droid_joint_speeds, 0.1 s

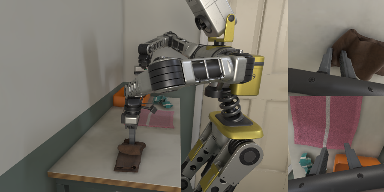R joints 125 60 -124 126 -77 79 -41, 349 -239 961, 0 0 -100, 98 18 0, 37. L joints 91 34 -112 107 -97 69 -111, 403 120 819, 1 0 -100, 10 100 0, 19. Torso joints 384. Base. Camera 377 919 1227, -2 -96 -26, -100 2 2

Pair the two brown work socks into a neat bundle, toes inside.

[0.00, 0.00, 0.00, 0.00, 0.00, 0.00, 0.00, 0.66, 0.01, 0.08, -0.02, 0.02, -0.01, 0.00, -0.06, 0.91, 0.000, 0.000, 0.000, 0.00]
